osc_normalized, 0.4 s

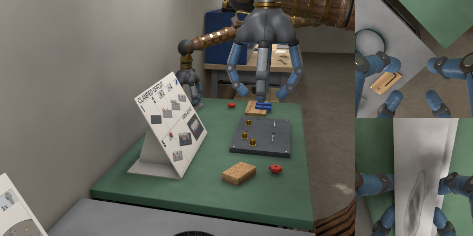R 860 -215 860, 0 0 -100, -66 75 0, 65, tips 0 -43 177, 42 10 176, 7 41 176, -39 -9 175. L 439 679 1184, 0 0 -100, 0 -100 0, 60, tips 0 40 179, 40 0 179, 0 -40 179, -39 0 179. Base. Camera 395 1501 1397, 27 -91 -33, -96 -28 -1

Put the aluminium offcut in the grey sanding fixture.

[0.000, 0.005, 0.020, 0.000, 0.000, 0.000, 0.49, 0.000, 0.000, 0.000, 0.001, -0.041, -0.006, -0.019, 0.001, 0.001, 0.005, 0.034, -0.004, 0.000, 0.000, 0.000, 0.000, 0.000, 0.000, 0.39, 0.000, 0.000, 0.000, 0.000, 0.000, 0.000, 0.000, 0.000, 0.000, 0.000, 0.000, 0.000, 0.000, 0.000, 0.000]
